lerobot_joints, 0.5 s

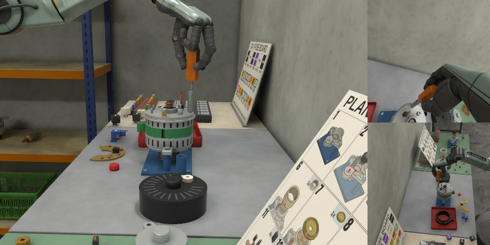R joints 13 20 97 -24 -88 38, 651 -205 256, 1 1 -100, 55 -83 0, 22, tips 18 35 148, 31 78 150, 8 75 149, -14 50 68. Torso joints 817. Base. Camera 238 -950 323, 45 86 -25, 89 -46 2
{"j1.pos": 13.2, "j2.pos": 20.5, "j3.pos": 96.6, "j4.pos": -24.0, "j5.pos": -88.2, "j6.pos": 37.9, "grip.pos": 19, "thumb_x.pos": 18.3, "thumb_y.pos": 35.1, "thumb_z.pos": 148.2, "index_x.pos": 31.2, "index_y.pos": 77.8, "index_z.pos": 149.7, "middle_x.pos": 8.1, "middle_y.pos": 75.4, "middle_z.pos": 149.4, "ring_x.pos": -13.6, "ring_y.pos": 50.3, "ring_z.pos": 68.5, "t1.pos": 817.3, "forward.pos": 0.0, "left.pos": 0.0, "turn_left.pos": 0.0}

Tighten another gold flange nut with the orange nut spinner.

{"j1.pos": 9.4, "j2.pos": 25.5, "j3.pos": 88.8, "j4.pos": -34.7, "j5.pos": -98.2, "j6.pos": 59.9, "grip.pos": 27, "thumb_x.pos": 18.1, "thumb_y.pos": 30.2, "thumb_z.pos": 148.3, "index_x.pos": 31.2, "index_y.pos": 82.7, "index_z.pos": 149.9, "middle_x.pos": 8.1, "middle_y.pos": 80.3, "middle_z.pos": 149.6, "ring_x.pos": -13.6, "ring_y.pos": 50.0, "ring_z.pos": 68.8, "t1.pos": 817.2, "forward.pos": 0.1, "left.pos": 0.0, "turn_left.pos": 0.0}
